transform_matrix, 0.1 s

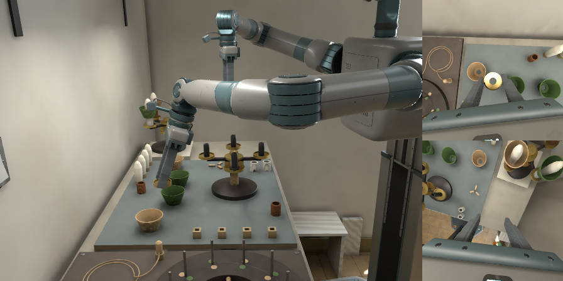R 461 -371 294, 0 0 -100, -2 -100 0, 70. L 753 82 134, 35 0 -94, 1 -100 0, 51. Base. Camera 760 1056 564, -15 -94 -31, -99 16 -3
right matrix: 1.000 -0.025 0.002 0.461 -0.025 -1.000 0.003 -0.371 0.002 -0.003 -1.000 0.294; gripper: 0.070
left matrix: 0.936 0.006 0.351 0.753 0.005 -1.000 0.004 0.082 0.351 -0.002 -0.936 0.134; gripper: 0.051
base: 0.000 0.000 0.000

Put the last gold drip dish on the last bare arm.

right matrix: 1.000 -0.025 0.003 0.461 -0.025 -1.000 0.003 -0.371 0.003 -0.003 -1.000 0.294
left matrix: 0.940 0.006 0.340 0.687 0.005 -1.000 0.004 0.074 0.340 -0.002 -0.940 0.168; gripper: 0.041
